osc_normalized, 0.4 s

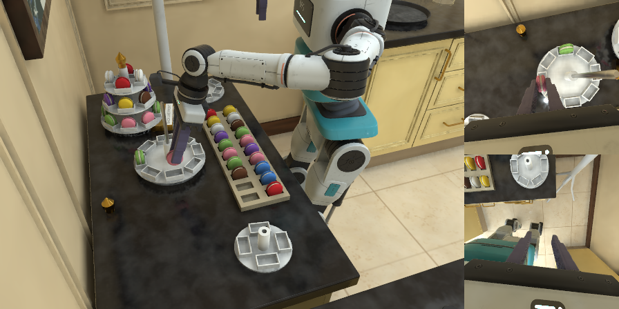R 240 -180 249, 0 0 -100, 0 -100 0, 50. L 544 383 101, 30 6 -95, 18 -98 0, 21. Base. Camera 472 1120 707, -7 -76 -64, -99 10 -1

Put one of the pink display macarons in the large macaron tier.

[0.000, 0.000, 0.000, 0.000, 0.000, 0.000, 0.22, 0.031, -0.010, -0.122, 0.000, 0.000, 0.000, 0.76, 0.000, 0.000, 0.000]
